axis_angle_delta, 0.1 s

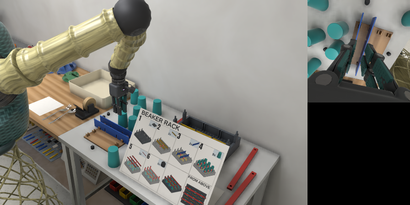R 575 -164 168, 0 0 -100, -97 -23 0, 22. Camera -37 -1252 926, 52 69 -50, 80 -59 2

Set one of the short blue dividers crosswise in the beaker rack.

position: -2.0 1.6 -2.8; rotation: 0.19 -0.02 0.98 0.4
